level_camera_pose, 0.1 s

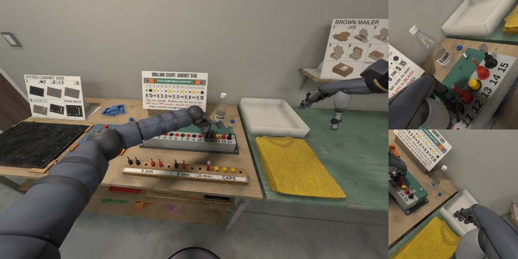R 398 244 348, 0 100 0, -18 0 98, 96, tips 15 -12 123, 21 106 124, 4 106 125, -13 107 122, -28 104 102. L 63 491 515, 0 100 1, -46 1 -89, 10, tips 15 -34 125, 17 -61 126, 4 -55 124, -13 -52 122, -27 -54 110. Base. Camera 582, 0 66 75, 100 0 0
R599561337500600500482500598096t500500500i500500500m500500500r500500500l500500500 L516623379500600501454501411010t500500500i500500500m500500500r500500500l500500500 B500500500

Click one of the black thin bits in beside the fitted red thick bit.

R600561338500600500482500598096 L516626379500600500454500411000t503467485i504521492m501507498r500499500
